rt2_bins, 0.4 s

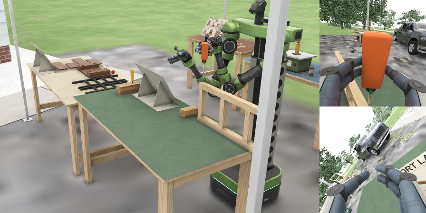R 535 -337 1168, 97 22 -6, 11 -70 -71, 12, tips 0 -15 146, 12 14 147, -12 14 147. L 494 -18 1275, 63 76 -13, 77 -64 0, 35, tips 0 27 145, 12 -25 146, -12 -25 145. Base. Camera 1955 1692 1815, -51 -77 -38, -84 55 0

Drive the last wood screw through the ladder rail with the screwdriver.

0 128 128 128 128 128 128 229 128 128 128 128 128 128 128 128 128 128 128 117 129 127 128 214 128 128 128 128 128 128 128 128 128 128 128 128
